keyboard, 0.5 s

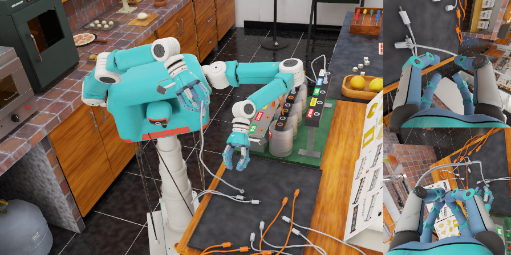R -45 659 984, 42 74 -53, 17 51 85, 6, tips 0 -14 121, 5 0 115, 0 5 116, -15 0 121. L 51 966 1047, -25 69 -68, 48 -52 -71, 36, tips 0 25 123, 25 0 123, 0 -25 123, -25 0 123. Base. Camera 1138, -7 59 80, 99 11 0

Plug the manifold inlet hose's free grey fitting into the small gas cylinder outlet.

R> r1 x6 L> f3 w1 i1 q1
